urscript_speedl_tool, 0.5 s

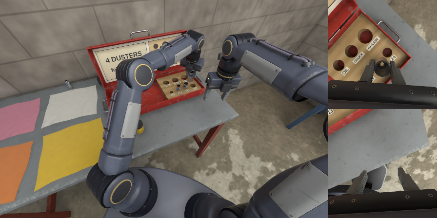R 221 410 380, 0 100 0, 100 0 5, 69. L 157 458 607, 15 95 26, 87 0 -49, 32. Base. Camera 591, 0 79 61, 100 0 0

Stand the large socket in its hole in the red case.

speedl(in_tool([0.000, 0.000, 0.000, 0.00, 0.00, 0.00]), a=5) # right
rq_move(96) # right
speedl(in_tool([0.016, 0.034, 0.095, -0.02, 0.01, 0.06]), a=5) # left
rq_move(255) # left
set_base([0.000, 0.000, 0.000])
